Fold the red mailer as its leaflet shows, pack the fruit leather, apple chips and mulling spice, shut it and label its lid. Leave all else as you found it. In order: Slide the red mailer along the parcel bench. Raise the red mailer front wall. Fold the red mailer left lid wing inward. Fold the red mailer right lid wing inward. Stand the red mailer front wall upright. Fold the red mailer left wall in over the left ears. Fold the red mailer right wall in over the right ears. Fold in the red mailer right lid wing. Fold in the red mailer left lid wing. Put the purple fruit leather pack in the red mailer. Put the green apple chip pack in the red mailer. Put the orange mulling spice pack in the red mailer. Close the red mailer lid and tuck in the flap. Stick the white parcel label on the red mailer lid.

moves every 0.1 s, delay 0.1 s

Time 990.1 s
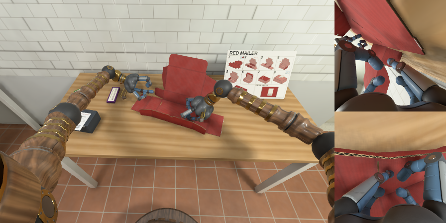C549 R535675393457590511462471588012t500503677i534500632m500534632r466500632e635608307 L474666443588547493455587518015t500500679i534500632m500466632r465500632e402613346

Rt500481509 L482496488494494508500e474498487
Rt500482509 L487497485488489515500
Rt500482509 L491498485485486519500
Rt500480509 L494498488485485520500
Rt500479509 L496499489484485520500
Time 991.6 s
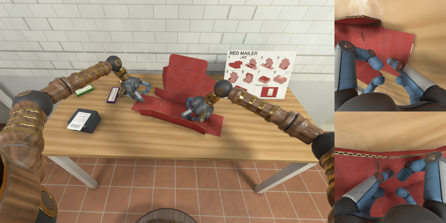C549 R535675393457590511462471588013t500502677i534500632m500534632r466500632e635608307 L461674430544589491420535451015t500500679i534500632m500466632r465500632e384595343

L501507499
L502506499
Rt500482509 L502505500
Lt500506503
Rt500481509 Lt500507504
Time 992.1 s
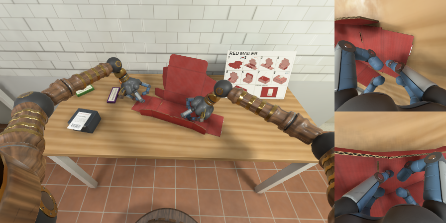C549 R535675394457590512462471588013t500502677i534500632m500534632r466500632e635608308 L461675430545589491420535451009t500494676i534500632m500466632r465500632e384597344

Rt500479509 Lt500509505
R501507497499499500500t500478509 L502503497t500511506
R501506497499498500500 L501504494500499500500t500512506
R501506496499497499500t500479510 L499504488500497500500t500513507
R502506495499495499500t500478511 L497503481500495500500t500515508e484502488
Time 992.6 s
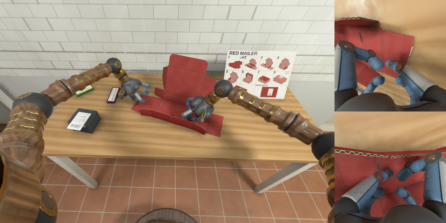C549 R535675393456589511461470587013t500501677i534500632m500534632r466500632e635608307 L461676429545589492420535451008t500493675i534500632m500466632r465500632e383597342

R503506493499493499500 L494502475500494500500
R503506493499492499500t500479509 L493502472499493500500t500517509
R502507493499491499500t500478509 L493503469499491501500t500517509
R502507493499491499500 L493504467499491501500t500518509e476504475
R501506493498491499500t500480509 L494504467499491500500t500519510e478503476
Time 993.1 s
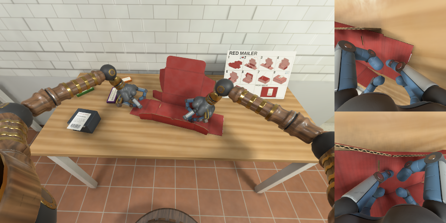C549 R536675391456589505449470581014t500501677i534500632m500534632r466500632e635608308 L458675416545589499429536440010t500495676i534500632m500466632r465500632e370598331

R501507494498491499500t500481509e495497507 L495504468499492500500t500520510e480504476
R501507495499492499500 L496504471498493500500t500521510e484504479
R501506495499493499500t500482509 L497505474498494500500t500522510e489505483
R500506494499494499500t500483509 L499505480498495500500e493504488
R500506495499496499500 L500505486t500523511
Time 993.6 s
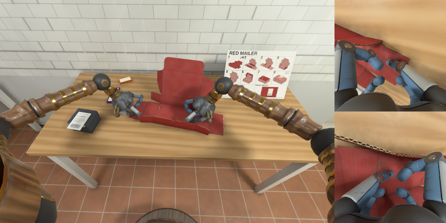C549 R537675390456590498438471573012t500502677i534500632m500534632r466500632e634606310 L455675402546589506439536430011t500496676i534500632m500466632r465500632e359599318

Rt500481509 L500505491499499501500
Lt500524511
R500505496
R500505496t500479510 Lt500525511
Lt500526511
R500501496 L501501496
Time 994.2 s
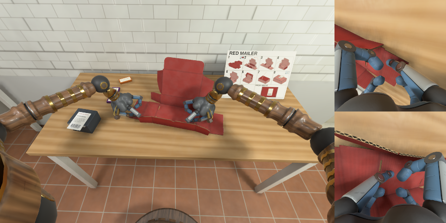C549 R537675389456590497436471571012t500503676i534500632m500534632r466500632e633606310 L455675400545589507440536429011t500496677i534500632m500466632r465500632e357599315

R500494496498500500500t500478510 L500495496t500527512
R498492500498506500500t500479509 L500487497t500523510
R496493505499515500500t500482506 L500480498500499501500t500523509
R494495506499521500500t500489504 L501482502502501499500t500512504
R493496506500522500500t500492502e501500499 L503489509505504497500t500491497e502500502
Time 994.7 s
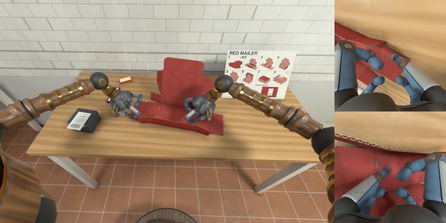C549 R536672390456590501444472578029t500486685i534500632m500534632r466500632e634605310 L455669399545589507440535428036t500521687i534500632m500466632r465500632e356596315

R495499505500515500500t500503499 L504497519508508493500t500479492e506511502
R498502502501506500500t500509497 L505500529512513489500t500478491e511522503
R500504500t500513495 L506501536514517487500t500486494e517531505
R501505499t500515494 L507500538516519487500
R501506499t500512495 L507500539516519486500e535541514
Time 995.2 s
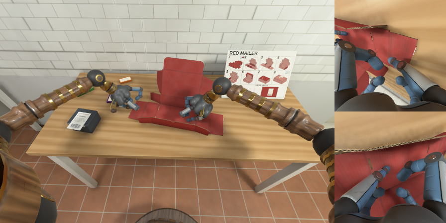C549 R533672393458590510463472588027t500488684i534500632m500534632r466500632e635605309 L458666412560579511435556449017t500502680i534500632m500466632r465500632e360604316

R501506498 L507500540516519487500e545542520
R501506498t500503498 L508502539516518487500e549530528
R501506499t500499500 L508503535514516489500e544511533
R501506500t500496502 L507502530512514491500
R500506500t500496502 L506500528511512493500
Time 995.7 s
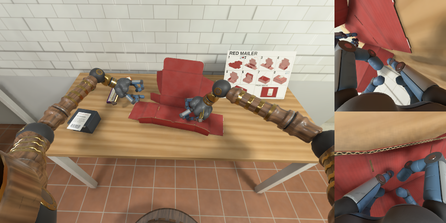C549 R533675392457590510463472588011t500503677i534500632m500534632r466500632e634607308 L462667434580559505441580491015t500500679i534500632m500466632r465500632e382620328

Rt500495502 L507500526509510495500
Rt500496502 L508500523508508497500
Rt500492504 L513500514505505499500
L519499504502503500500
Rt500490505 L526500497501503501500
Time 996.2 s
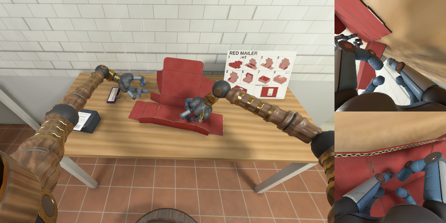C549 R533676392457590511463472588009t500506675i534500632m500534632r466500632e634607308 L466667446586551497450586514015t500500679i534500632m500466632r465500632e401613345

L532501494500503501500e514500506
Rt500488507 L529501494499503500500e515498507
L521501495499503500500e516497507
Rt500488507 L512500496
hold
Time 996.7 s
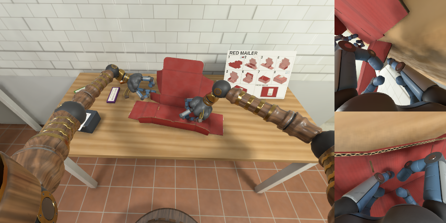C549 R533675393457590511463471588010t500505675i534500632m500534632r466500632e634607308 L480668444586551491451585516015t500500679i534500632m500466632r465500632e407613348

Rt500487507
hold
Rt500486508 L499498497
Rt500485508 L492496482499500498500
Rt500483509 L483494465498501497500
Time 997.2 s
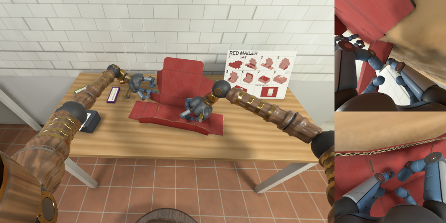C549 R533675393457590511463471588010t500505676i534500632m500534632r466500632e634607308 L481668444586551491451585517015t500500679i534500632m500466632r465500632e407613347

Rt500484508 L479493458498500496500e462524464
Rt500482508 L487496464499494497500e464526459
Rt500483508 L498500471499487498500
Rt500482508 L504501475499484498500
Rt500481509 L506500477500483500500t500501500
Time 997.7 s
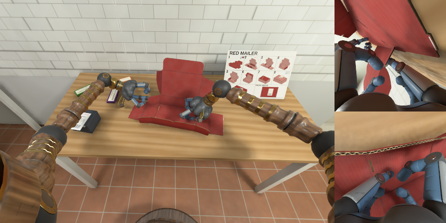C549 R534675393457590511463471588011t500504676i534500632m500534632r466500632e634607308 L475666426588547499453588510015t500500679i534500632m500466632r465500632e387628325

Rt500480510 L509498480499481504500e484520458
Rt500481509 L512496482498479506500e484511466
Rt500481509 L513495483498478507500
Rt500480509 L518494485497480509500t500499499e496506486
L527491488494484512500t500498499e511506506
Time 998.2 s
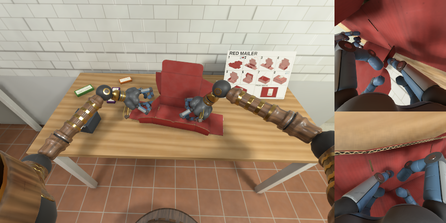C549 R533675393457590511463471588012t500503677i534500632m500534632r466500632e634607308 L479666417578554531447584489016t500502679i534500632m500466632r465500632e377639302

L532490493493487513500e526510519
Rt500481509 L533493499495489510500t500498499e531510523
L533498504496491506500
L530501508497493505500
L525503511498494504500
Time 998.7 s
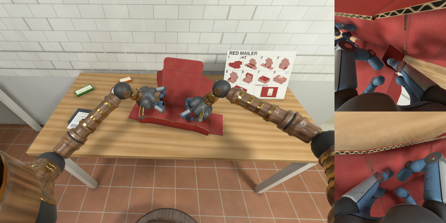C549 R533675393457590511463471588013t500502677i534500632m500534632r466500632e634607309 L494663415558570542438571467015t500500678i534500632m500466632r465500632e388643310

Rt500482509 L519503513498494504500t500499500
L513502512499495503500
L507501506
Rt500480510
Rt500479510
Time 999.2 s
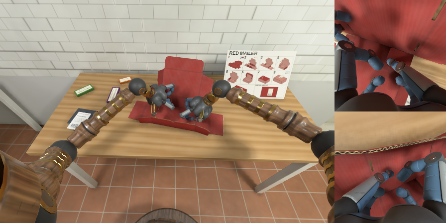C549 R533675393457590511463471588012t500503677i534500632m500534632r466500632e634607308 L503664421550574545437567459014t500499678i534500632m500466632r465500632e395641320

L497500497500501499500t500501500
Rt500478510 L490498490501503498500
L480496484502505496500t500501500
Rt500477510 L471496484501506495500e478505473
L466498490502508493500e477502474
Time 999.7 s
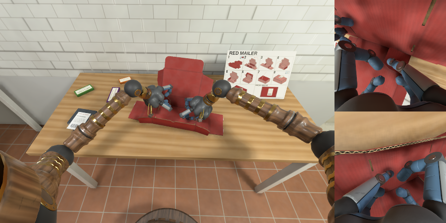C549 R533675393457589512463471588012t500502678i534500632m500534632r466500632e634607308 L498663417554572544438569463015t500500678i534500632m500466632r465500632e392643314

Rt500476510 L465500500503510490500
L466502508503512488500
L471503514504514488500
Rt500476510 L472500514503513489500
L464493505501508493500
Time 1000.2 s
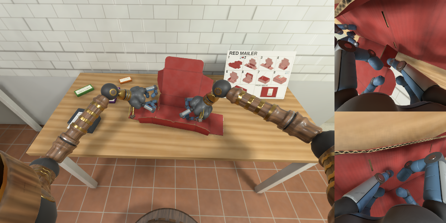C549 R534675394457590512463471588013t500501678i534500632m500534632r466500632e634607309 L481663418574558535446581479015t500500678i534500632m500466632r465500632e383644303

L457487493500503497500e485495489
L457485480500502499500e482497479
L466487468499501501500e483500473
L484493455496497506500e485503467
L501497445493494512500e485501467
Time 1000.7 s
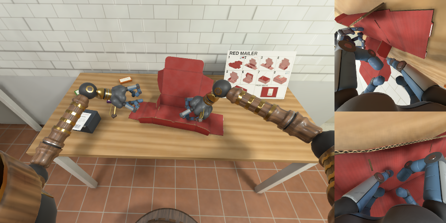C549 R534674393457590512463471588014t500501678i534500632m500534632r466500632e635607308 L460658412580553529450585484015t500500678i534500632m500466632r465500632e375643293

L512498439491491518500
L516499440489490521500
L516501451490491518500
L512504465493493514500
L507510482496497508500
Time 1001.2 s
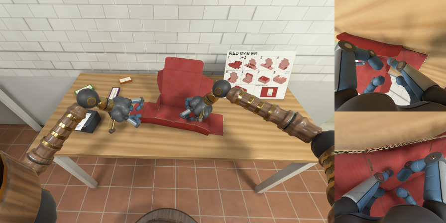C549 R533675394457590512463471588014t500501678i534500632m500534632r466500632e634607309 L463658383555577531433564462015t500500678i534500632m500466632r465500632e368641282

L502515497499500503500
L500516504
L499513510500502501500
L500505524500505501500
Rt500478509 L504498535501509501500
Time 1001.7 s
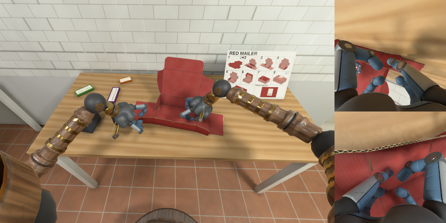C549 R534674394457590512463471588014t500500678i534500632m500534632r466500632e634607309 L464665380549582530429557459015t500500678i534500632m500466632r465500632e369642283

L512496535501512501500
L520496529500514501500e506478548
Rt500477510 L525496523500517502500t500499500
Rt500476511 L529496517500519502500
L532497510500521502500
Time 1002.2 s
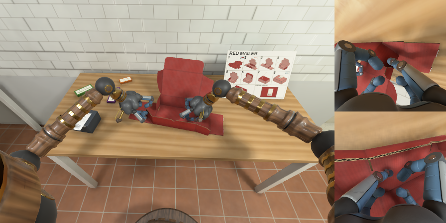C549 R534675393457590511463471588015t500500678i534500632m500534632r466500632e634607309 L472664397553583516419555478016t500501679i534500632m500466632r465500632e371631307

Rt500477510 L530497504500520502500
Rt500480508 L518498501500511501500t500498499
Rt500481508
L500499499
Rt500479510
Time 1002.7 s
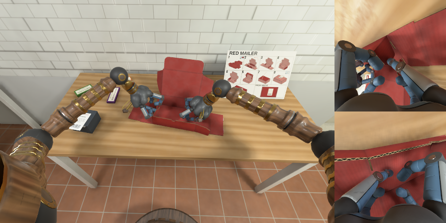C549 R533675393457590511463471588015t500500678i534500632m500534632r466500632e634607308 L483663400553585501415553500015t500500679i534500632m500466632r465500632e378624322

Rt500480510
Rt500482509
Rt500484507 L500501500
R500508498t500482508
hold
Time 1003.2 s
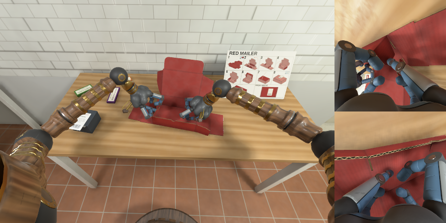C549 R534674393457590511463471588014t500501678i534500632m500534632r466500632e634607309 L483664400553585502415553500014t500500679i534500632m500466632r465500632e378624322

Rt500483508 L501500499
Rt500482508
hold
L504500498500503501500
L515500493499512502500
Rt500481508 L524500488498519503500t500501500e517484528
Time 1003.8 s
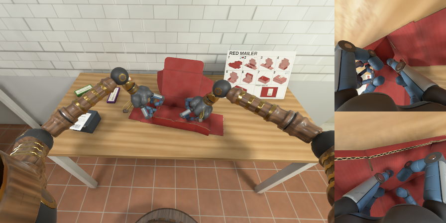C549 R534675393457590511463471588014t500501678i534500632m500534632r466500632e634607309 L485664399552585499415552503014t500499678i534500632m500466632r465500632e379624323

L524500484498520504500e518483528
L518501480497519504500e516487522
Rt500484508 L511501479497517503500
L506501483498513503500
Rt500485508 L503500490499507502500
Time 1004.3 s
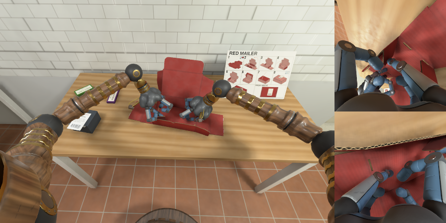C549 R533675393457590511463471588014t500501678i534500632m500534632r466500632e634607308 L494665389543588478418548531015t500500678i534500632m500466632r465500632e386617334

Rt500483508
Rt500482508
L499500503500498499500
L496499512501490498500
Rt500482508 L491498520502482497500
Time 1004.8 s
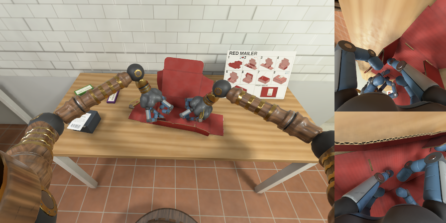C549 R533675393457590511463471588014t500501678i534500632m500534632r466500632e634607308 L494665389542588478418547531015t500500679i534500632m500466632r465500632e387616336

L483498522503478496500
L476498520504475496500e479513474
L470499513503474497500
Rt500484508 L467499506502476497500
L470501499502481497500
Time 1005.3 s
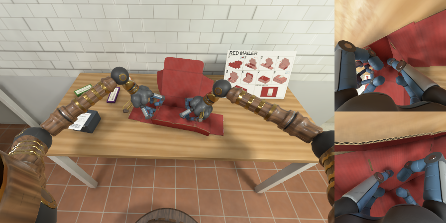C549 R534674393457590511463471588014t500501678i534500632m500534632r466500632e634607308 L482663400552585504415552496015t500500679i534500632m500466632r465500632e378622323

L477496495501486498500
L486482497500493499500
Rt500482508 L496473498500498496500e493493499
L510479494502499488500
L520488489505498481500
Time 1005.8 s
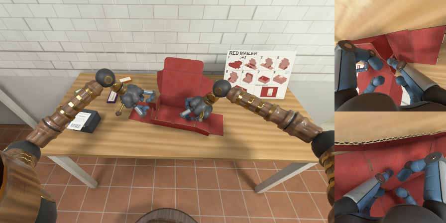C549 R534674393457590511463471588014t500501678i534500632m500534632r466500632e634607309 L474656399557581515421559482015t500500679i534500632m500466632r465500632e371627311

Rt500481508 L525494487506497478500
L524500490505497480500
L516511500502498488500
L508518508
Rt500482508 L505517510
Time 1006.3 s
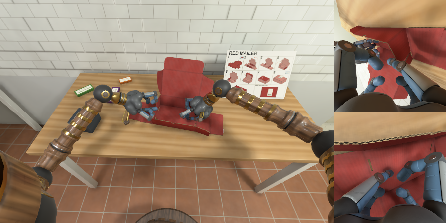C549 R534674393457590511463471588014t500501678i534500632m500534632r466500632e634607309 L485656396577559523443581483014t500499678i534500632m500466632r465500632e379646295

L506513508
L506509506500500500500
L506504502e502499504
L508497498t500506504e500497504
Rt500483508 L509488495t500507504e499497504
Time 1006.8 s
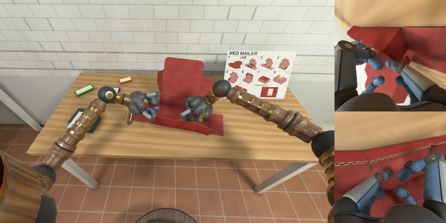C549 R534674394457590511463471588015t500500678i534500632m500534632r466500632e634607309 L487660400578559523444581483009t500494675i534500632m500466632r465500632e382646297

L505479493t500507504e496495505
L501477502t500502501e495490511
L502486526t500499500e501484528
L505497548500501499500t500498499e508481541
L506503556e513480544
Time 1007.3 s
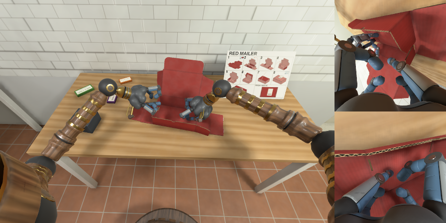C549 R534674394457590511463471588014t500501678i534500632m500534632r466500632e634607309 L489652406578559522443581483016t500501680i534500632m500466632r465500632e380642304

Rt500482508 L505506548e514484535
L502512520
L499517497
Rt500482508 L499517488
L500513489
